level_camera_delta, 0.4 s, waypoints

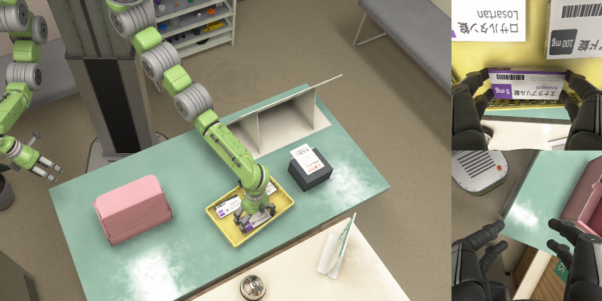R -567 1289 710, 41 91 0, 80 -36 -48, 64, tips 18 -40 147, 18 40 147, -18 41 147, -18 -40 146. L 140 1395 595, 8 99 -13, 85 0 52, 104, tips 18 61 147, 18 -60 147, -18 -59 147, -18 61 147. Base. Camera 2266, 2 85 53, 100 -3 0

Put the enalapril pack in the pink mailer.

R500500500500500500501t500500500i500500500m500500500r500500501 L500480500500500500484t500492501i500515502m500515502r500485502 B500500500
